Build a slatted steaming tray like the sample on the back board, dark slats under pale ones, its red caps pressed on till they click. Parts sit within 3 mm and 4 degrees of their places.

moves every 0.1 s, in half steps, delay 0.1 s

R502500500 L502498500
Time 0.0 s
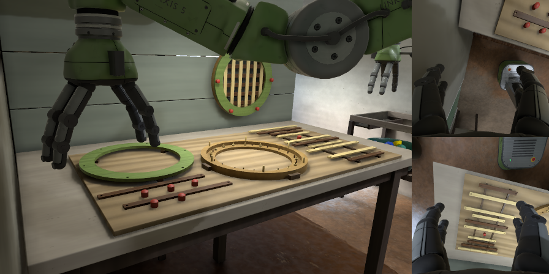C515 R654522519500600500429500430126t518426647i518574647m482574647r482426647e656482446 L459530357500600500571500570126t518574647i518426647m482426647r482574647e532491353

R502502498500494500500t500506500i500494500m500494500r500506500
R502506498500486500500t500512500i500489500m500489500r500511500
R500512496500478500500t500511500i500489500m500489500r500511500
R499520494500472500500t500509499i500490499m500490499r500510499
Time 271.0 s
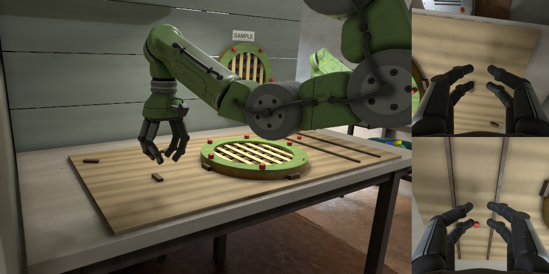C515 R610562550499600500418499443024t518480647i518520647m482520646r482480646e619515474 L474556426499600500418500443024t519520646i518480647m482480646r482520647e529519378

hold
hold
hold
hold
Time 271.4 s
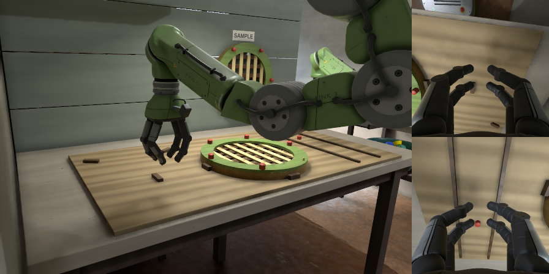C515 R609561549500600500418500442024t518480647i518520647m482520646r482480646e620515475 L474556426500600501418500442024t519520646i518480647m482480646r482520647e530519379

hold
hold
hold
hold
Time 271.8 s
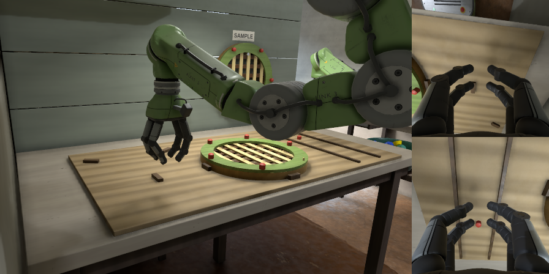C515 R610562550500600500418499442024t518480647i518520647m482520646r482480646e620515475 L475556427500600500418500442024t519520646i518480647m482480646r482520647e530519379

hold
hold
hold
hold
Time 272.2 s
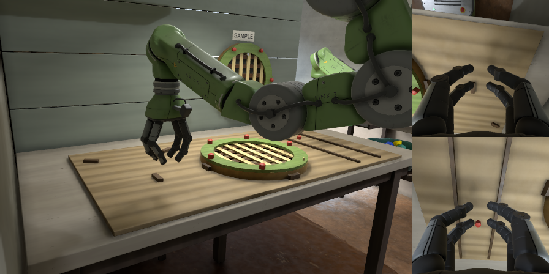C515 R610562550500600500418500442024t518480647i518520647m482520646r482480646e620515475 L474556426500600500418500442024t519520646i518480647m482480646r482520647e530519379

hold
hold
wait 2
L500500496
L498500496
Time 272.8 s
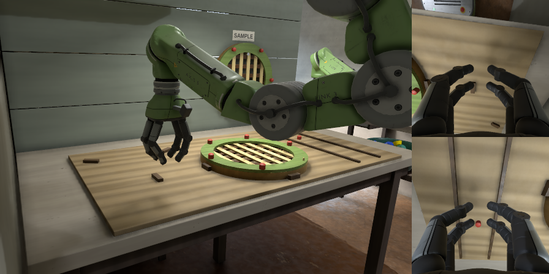C515 R610562550500600500418500442024t518480647i518520647m482520646r482480646e620515475 L474556426500600500418500442024t519520646i518480647m482480646r482520647e530519379

hold
hold
hold
R493498513
R481498530
